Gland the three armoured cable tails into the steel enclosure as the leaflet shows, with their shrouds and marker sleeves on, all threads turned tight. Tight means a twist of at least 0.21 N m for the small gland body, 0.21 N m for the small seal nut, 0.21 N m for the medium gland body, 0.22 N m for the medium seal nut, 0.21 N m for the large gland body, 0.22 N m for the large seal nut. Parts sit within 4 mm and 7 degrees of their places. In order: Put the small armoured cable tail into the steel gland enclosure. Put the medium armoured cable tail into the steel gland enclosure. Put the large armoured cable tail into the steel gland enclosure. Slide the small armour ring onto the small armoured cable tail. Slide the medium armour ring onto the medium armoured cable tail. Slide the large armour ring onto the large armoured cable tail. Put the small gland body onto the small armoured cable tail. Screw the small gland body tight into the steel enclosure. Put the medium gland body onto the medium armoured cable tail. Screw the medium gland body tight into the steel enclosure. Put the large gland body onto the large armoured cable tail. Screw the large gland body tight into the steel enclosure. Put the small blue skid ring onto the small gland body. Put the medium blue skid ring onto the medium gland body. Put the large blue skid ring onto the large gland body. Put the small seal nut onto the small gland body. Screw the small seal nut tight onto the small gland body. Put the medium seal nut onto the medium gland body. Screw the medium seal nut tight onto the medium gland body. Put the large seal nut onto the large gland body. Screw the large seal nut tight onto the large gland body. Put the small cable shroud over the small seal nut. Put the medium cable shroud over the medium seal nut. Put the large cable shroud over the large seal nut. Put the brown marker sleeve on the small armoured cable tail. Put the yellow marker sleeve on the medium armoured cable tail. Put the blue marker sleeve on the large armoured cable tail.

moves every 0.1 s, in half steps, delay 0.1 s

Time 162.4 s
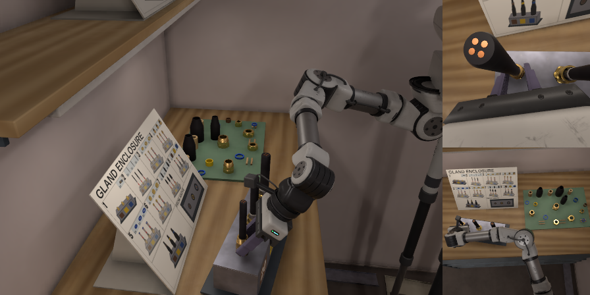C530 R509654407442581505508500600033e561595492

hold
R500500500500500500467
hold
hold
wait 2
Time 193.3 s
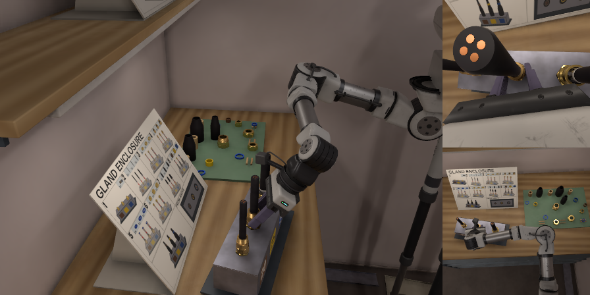C530 R517654430442581504507500600035e561598516

hold
R500500500500512500500
R500500500500526500500
R500500502500532500500
R502500502500534500500
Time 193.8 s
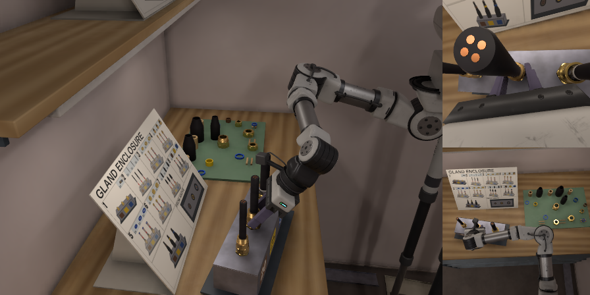C530 R517654430442581508515500599035e560598514

R502500502500534500500
R502500502500534500500
R502500502500534500500
R502500502500534500500
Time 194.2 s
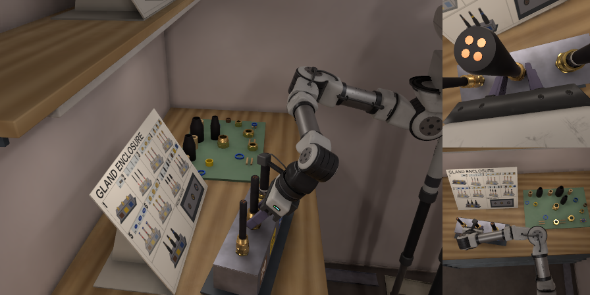C530 R517655430445581521536500593038e559598506

R500500502498534500500
R500500502500530500500
R500500500500518500500
R500500500
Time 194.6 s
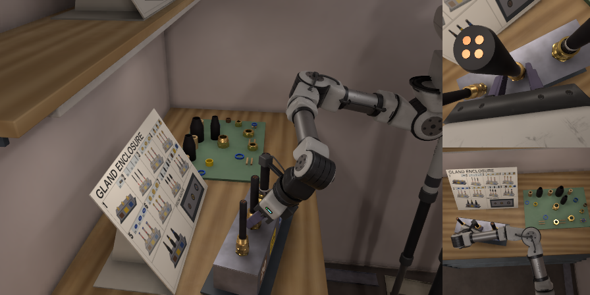C530 R517655430452581533556500583039e559599499

hold
hold
R500500500500502500512
hold
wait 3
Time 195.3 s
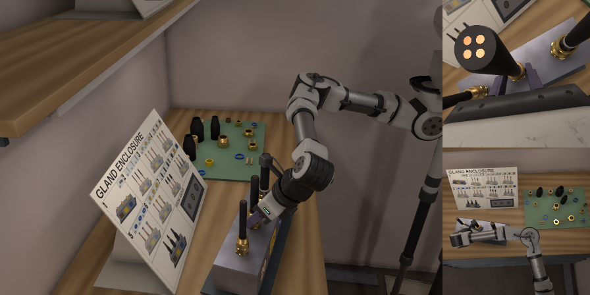C530 R517655431453581534558500581040e559600499

hold
hold
hold
R518486489
R537468479
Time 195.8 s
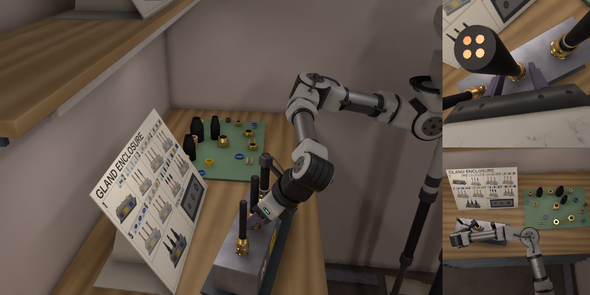C530 R517654430453581535559500581050e559600498

R548440485500498500500
R549420499500496500500
R547410512500496500500
R545410522500496498503
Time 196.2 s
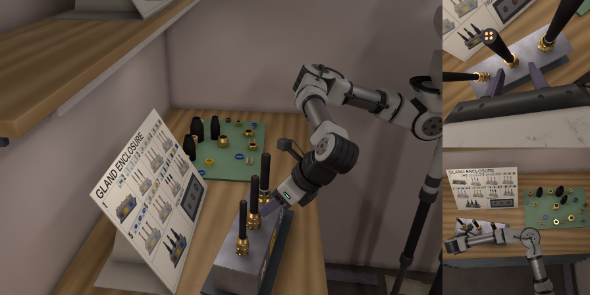C530 R527640428452581533557500582050e561593498

R539414537500496498500
R532420555500496500500
R521432571500496500500
R512446585
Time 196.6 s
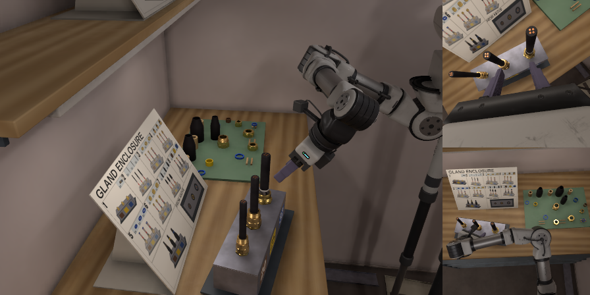C530 R535622438450581531554501584053e565583507

R501464595502498498500
R492480601
R485492605500498500500
R480500603e530520596
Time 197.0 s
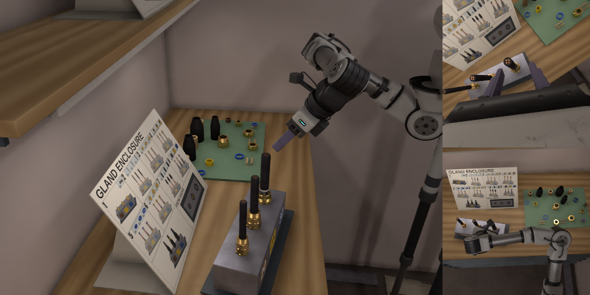C530 R535615458450581531553500585053e571579526

R478506604
R476508602
R476508602
R476508602500498500500
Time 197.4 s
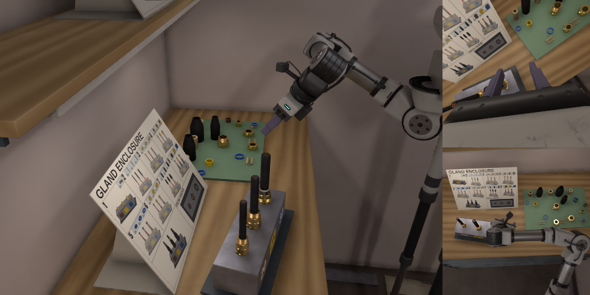C530 R530617481450581530552500585053e578584547

R476508602
R478508602e547534569
R478506602
R476508602500498500500
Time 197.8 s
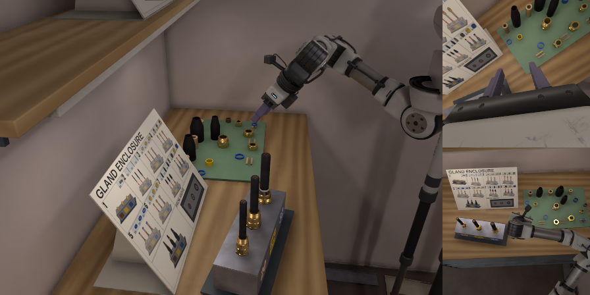C530 R525618502450581530551501586053e589590563

R476512600
R474516600502498500500
R473524596502498500500
R471532595500496500500
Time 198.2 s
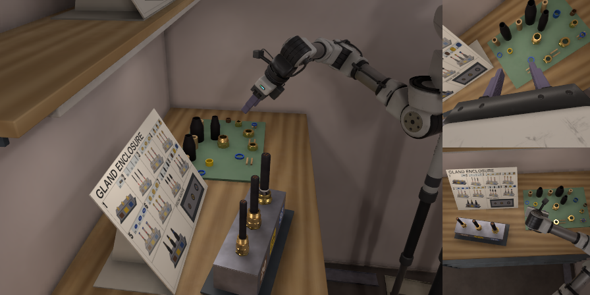C530 R519621524450581529550500587053e600596575

R470540591500496500500
R469550585500494500500
R465558578500494500500
R464566572500492500500
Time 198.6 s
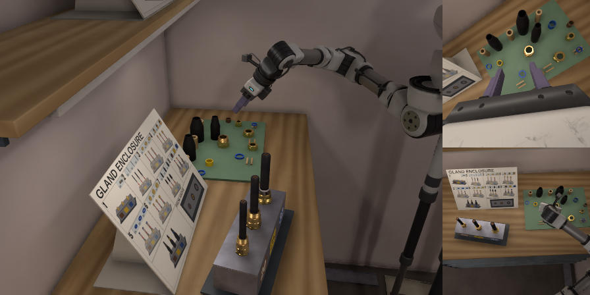C530 R512630543449582527547500589053e608605582

R465574563500492502500
R465580555500492502500e510560510
R466584545500490500500
R466586537500490500500
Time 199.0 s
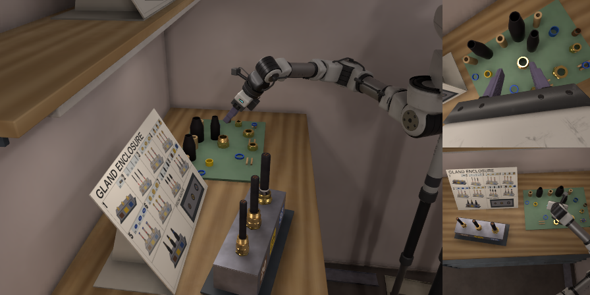C530 R504647556447582523541500591053e611616585

R473576527500492500500
R481558518500494500500
R489530508500496500500
R496508503
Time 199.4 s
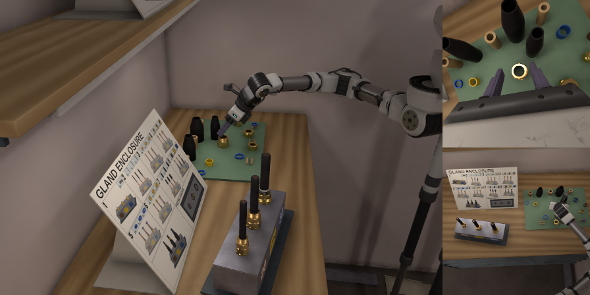C530 R499661561446582520536500593053e612625585

R500500500
hold
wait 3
R500518500
R500536500
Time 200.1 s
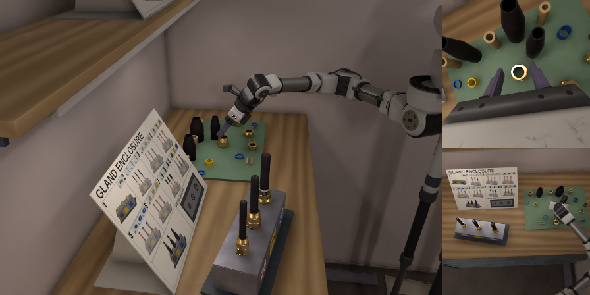C530 R499661561446582520536501593053e612626585

R500542500
R498534500
R500526500
R500516500
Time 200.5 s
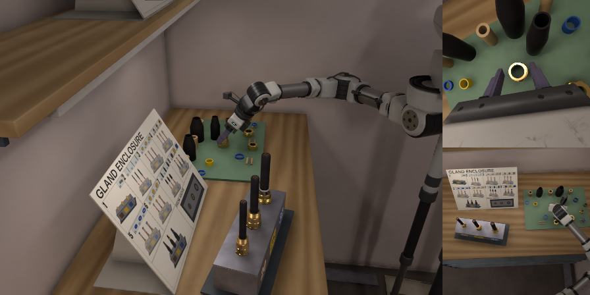C530 R499669561446582520536501593053e612630585

R500506500
hold
R500500500500500500460
R500500500500500500460
R500500500500500500460
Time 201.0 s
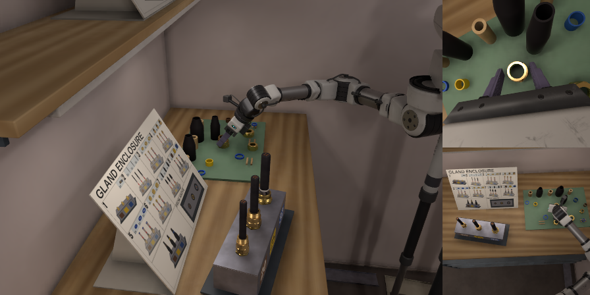C530 R499671561446582520536501593053e612631585

R500500500500500500460
R500500500500500500490
R500500500500500500490
R500500500500500500490
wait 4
R504484479500498500500
R510468455
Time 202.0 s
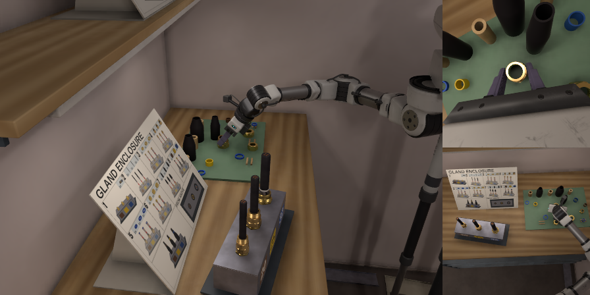C530 R499671561446582520536501593041e612631585

R516452432500496500500
R518446419500494500500
R519442413500492500500
R520444411500492500500
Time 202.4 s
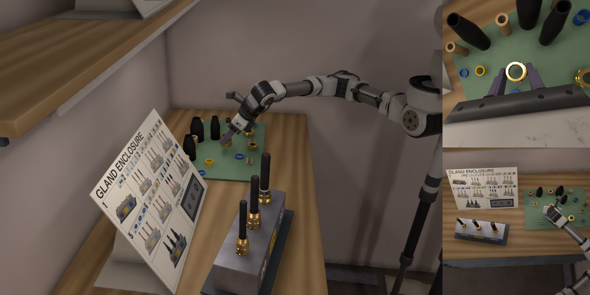C530 R502662548445582519533501594041e609627584

R520446411500490500500
R520448411500490500500
R520446411500488500500
R522448409500488500500
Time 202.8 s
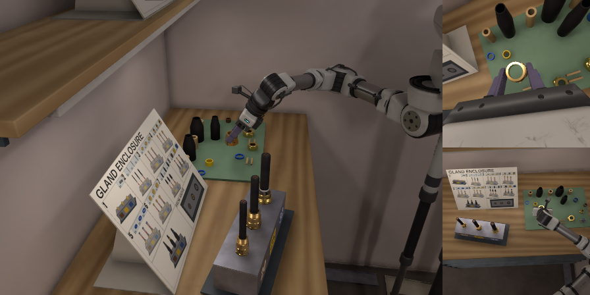C530 R506650529444581515526500596041e603620581

R522448409500488498500
R520448409500488498500
R520448409500488500500
R520448409500488500500
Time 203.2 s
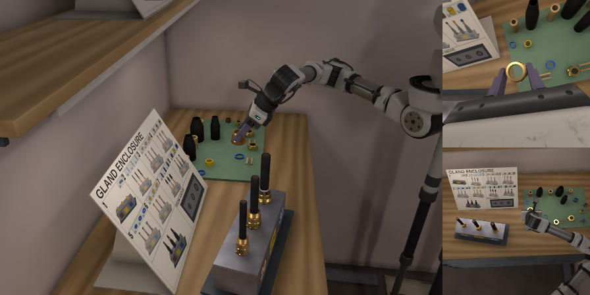C530 R511639510444582510517500598041e594612575

R520448411500488500500
R520448411498488500500
R520448411498488500500
R520446409500488500500
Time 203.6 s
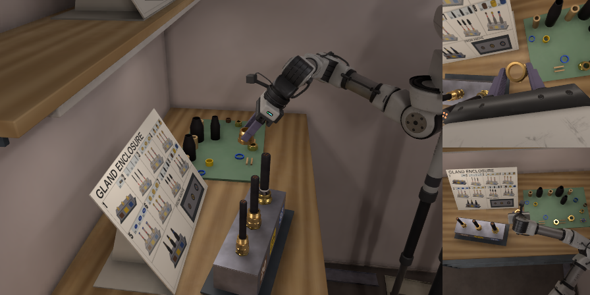C530 R516628490443582505509500600041e586604566

R520446409500490500500
R522448409500488500500
R524458408500488500500
R524472408500490500500
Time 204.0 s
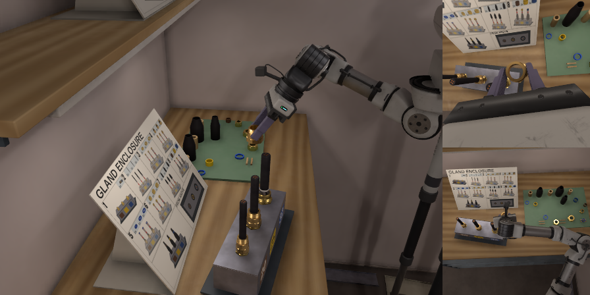C530 R521617471443582500500500600041e577595554

R519498425500494500500
R515518448
R507518474
hold
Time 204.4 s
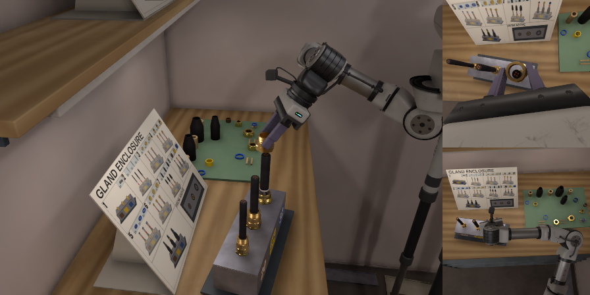C530 R525616455443582498495500600041e572590542

hold
hold
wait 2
R502500500
hold
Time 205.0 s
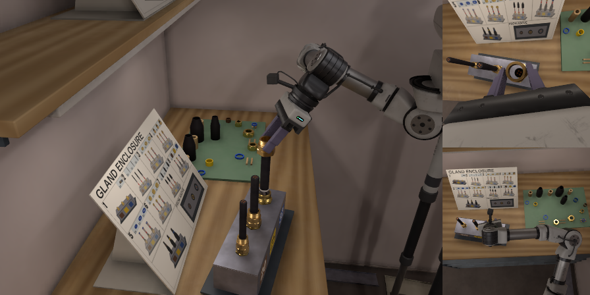C530 R525617454443582497495500600041e572591542

R500500500
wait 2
R500504502
R501508504
R501516504
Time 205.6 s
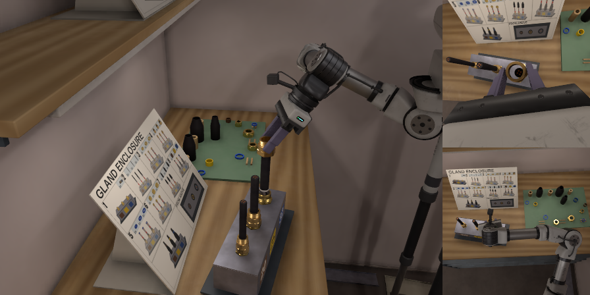C530 R525617454443582497495500600041e572591542

R500524502
R500538500e495524505
R500550500
R500562500
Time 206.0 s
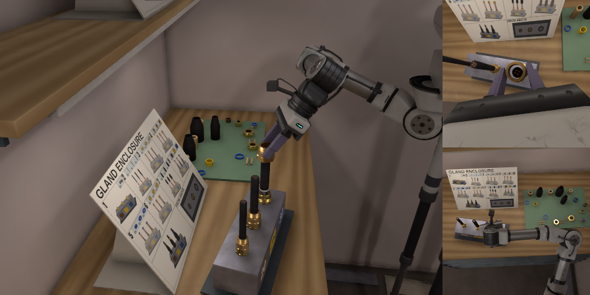C530 R525622455443582497495500600041e571594543

R500570500
R502574498
R500572500
R500566500
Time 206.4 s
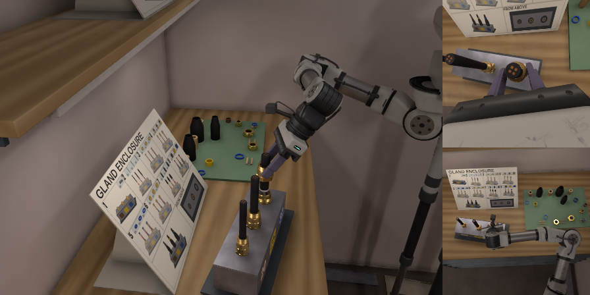C530 R525637454443582497495500600041e570601544

R500556500
R502540500
R500524500
R500510500
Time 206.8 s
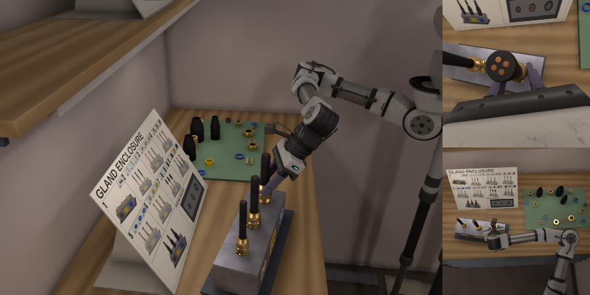C530 R525649454443582497495500600041e569606545

hold
R500504500500512500500
R500504500500528500500
R500504500500536500500
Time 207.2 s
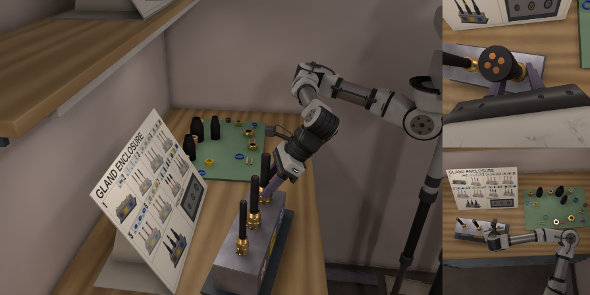C530 R525650455442582499499500600041e568606544

R500504500500536500500
R500502502500536498500e487480462
R500502502500536498500e493464463
R500502500500536500500
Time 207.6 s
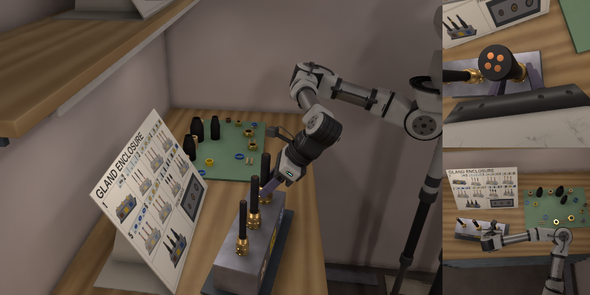C530 R525650455444582514525500597041e565603536

R500502500500532500500
R500502500500520500500
hold
hold
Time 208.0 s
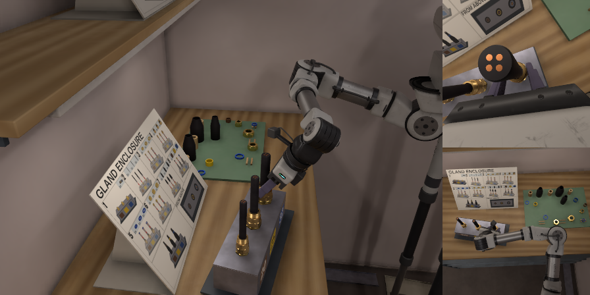C530 R525650455449582526545500589041e563600529

R500502500500500500510
R500502500500500500505
hold
hold
hold
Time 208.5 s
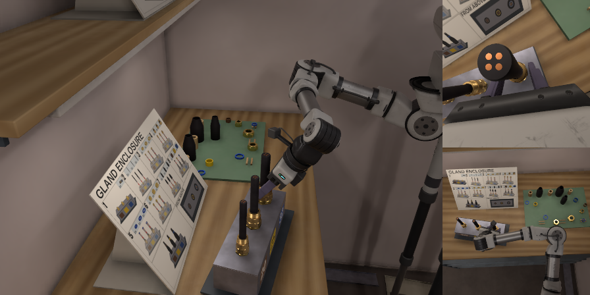C530 R525651455449582526546500589050e563600529

R500500500
R500500500500498502500
R500498500504492509500
R502496500510488521500
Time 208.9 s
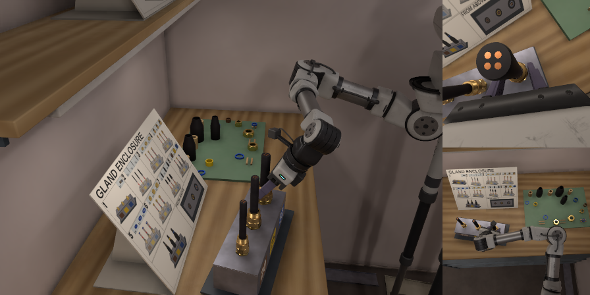C530 R525651455447581526545500590046e563600529

R504496499513484528500
R504498497514482530500
R504498497511482528500
R504498497509484529500
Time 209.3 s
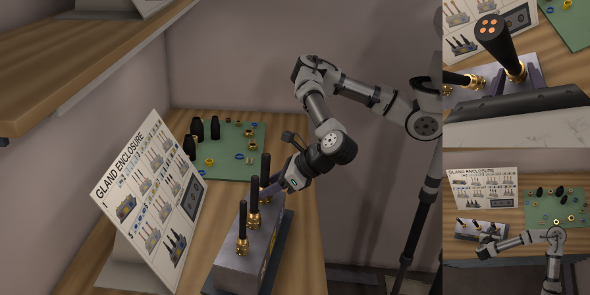C530 R526650455429566525533500594046e564596529

R502500500509484529500
R502500500508484531500
R504500497507482529500
R506500499507484527500
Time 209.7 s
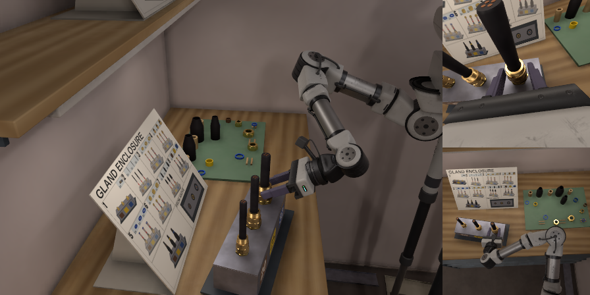C530 R527650455414547519522501598046e565593528

R507498503503490518500
R501500508
R478502512
R450506515
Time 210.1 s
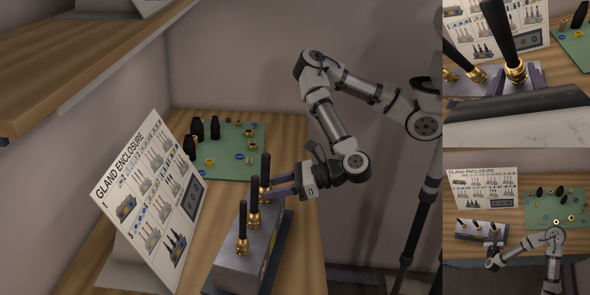C530 R527650455408537514515501599047e566592528

R434508518e505500515
R436510516e504500509
R458506502
R486504488
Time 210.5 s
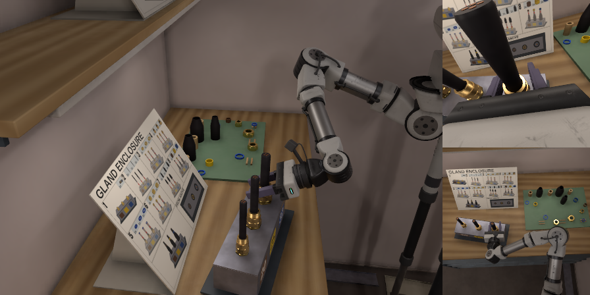C530 R515651457408537514515501599047e566592530

R521498482
R550494485
R565490486
R563492486
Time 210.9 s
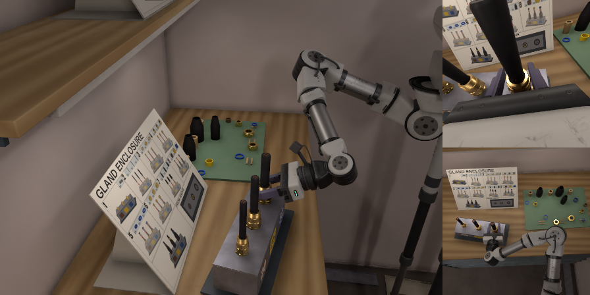C530 R521651455408538514516500599047e565592528

R542496498
R516500511e505492507
R479502518e509492517
R450504517e508498519
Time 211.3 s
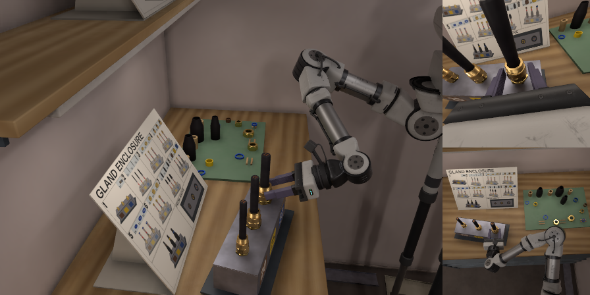C530 R527650455408537514515500599047e565592527

R434508518e506504519
R435510514e503506514
R458508502
R486502488
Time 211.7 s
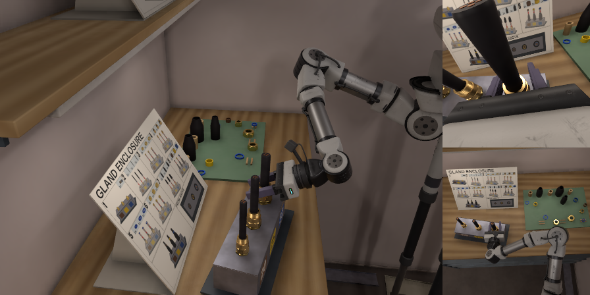C530 R515651457408538514516501599047e566592530

R521498482
R550494485
R565492486
R563494486
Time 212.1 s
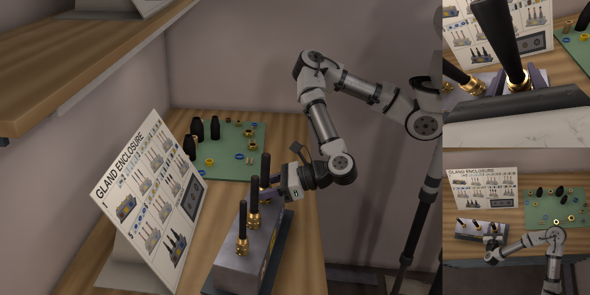C530 R521651455409538515516500599047e565592528

R542496498
R516498511e505492507
R479502518e509492517
R450506515e508498519
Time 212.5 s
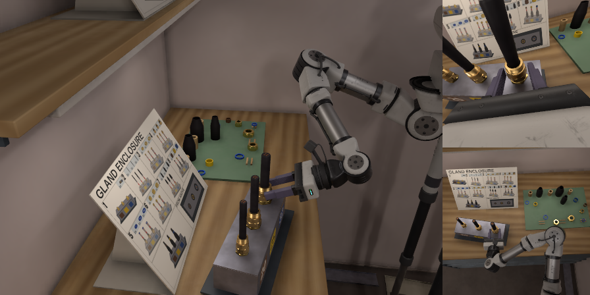C530 R527650455408537514515501599047e565592527

R434510516e505504517
R435512514
R458506502
R486502488
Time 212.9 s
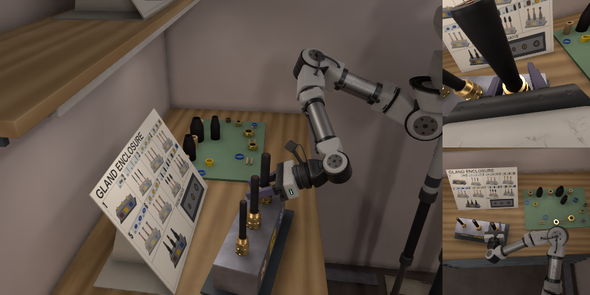C530 R515651457408538514516501599046e566592530

R521498482
R550494485
R565492486
R563492486e496494478
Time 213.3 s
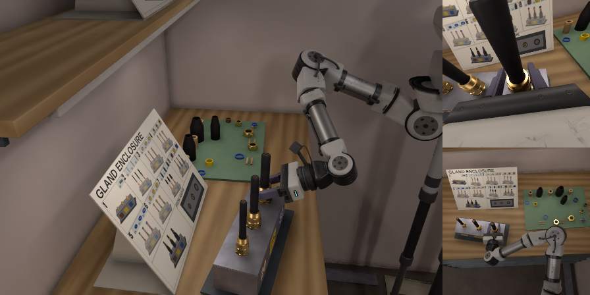C530 R521651455409538515516500599047e565593528

R542494498
R516498511
R479502518
R450506515
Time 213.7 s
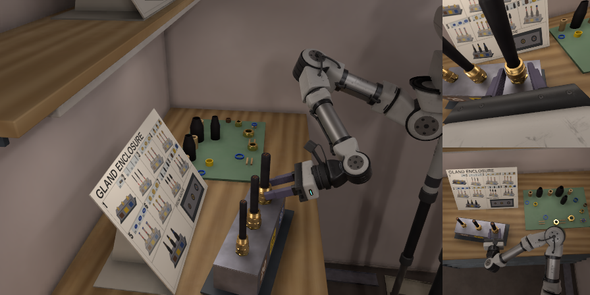C530 R527650455408538514515501599047e565592527

R434510516
R435512514
R458506502
R486502488e495498483
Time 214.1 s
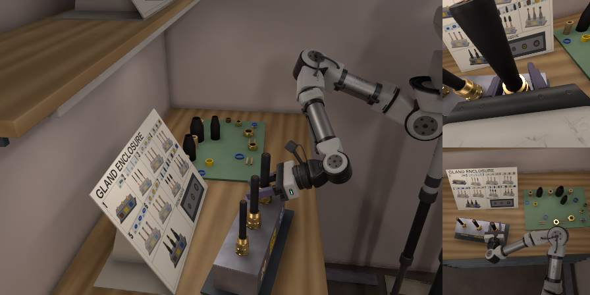C530 R515652457408538514516501599046e566593531

R521496482
R548492485
R564490484
R565492486
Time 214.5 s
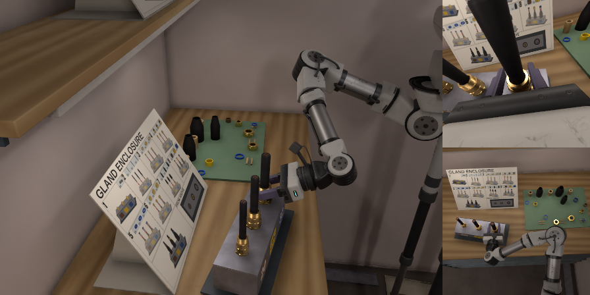C530 R520651455409538515516500599047e565592528

R544496498
R516498511
R479502518
R450506515e507496517
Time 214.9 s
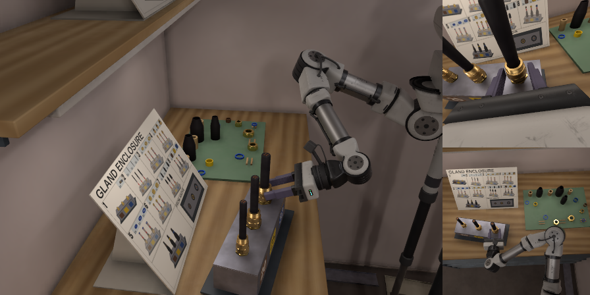C530 R527650455408538514515501599047e565592527

R434510516
R435510514
R458506502
R486502488
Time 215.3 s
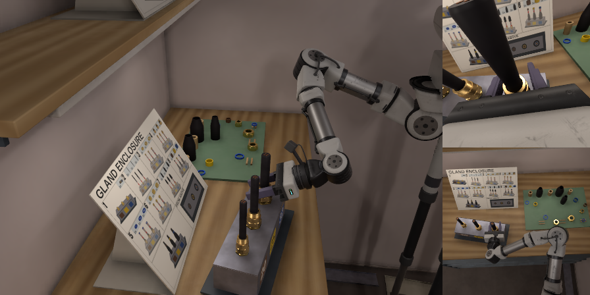C530 R515652457409538514516501599046e566592530

R523498480
R550494485
R564492484e496492480
R562492484
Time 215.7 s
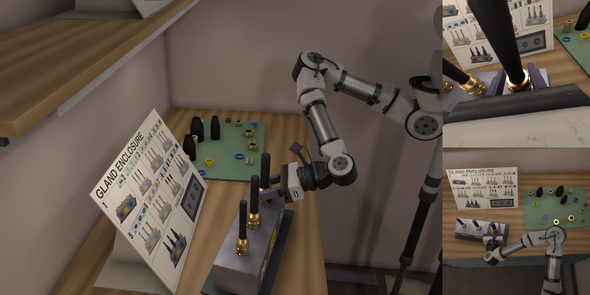C530 R521651455409538515516500599047e565593528

R541494488
hold
R503498495
hold
